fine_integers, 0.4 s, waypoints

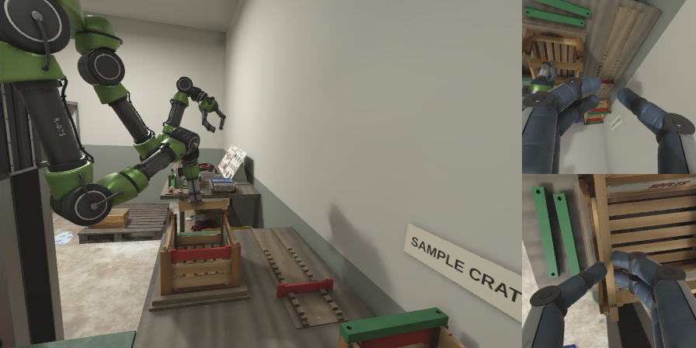R 410 90 203, 17 -10 -98, -2 -99 10, 2, tips 0 -10 144, 12 10 146, -12 9 146. L 500 337 471, 32 -43 -85, 95 22 24, 18, tips 0 18 145, 12 -17 146, -12 -17 146. Base. Camera 393 -850 490, 26 95 -18, 97 -25 6
40994,9036,20293,30286,-196,2627,237,0,-987,14379,1152,973,14586,-1152,949,14584,49978,33660,47061,16800,19715,-1711,1790,0,1797,14539,1151,-1685,14637,-1151,-1722,14640,0,0,0

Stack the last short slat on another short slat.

39408,9935,19204,30270,-37,2506,0,0,1610,12788,1152,-1272,13440,-1152,-1291,13389,50007,33645,47051,16800,19717,-1712,1810,0,1750,14544,1151,-1648,14640,-1151,-1695,14642,8,-3,-1
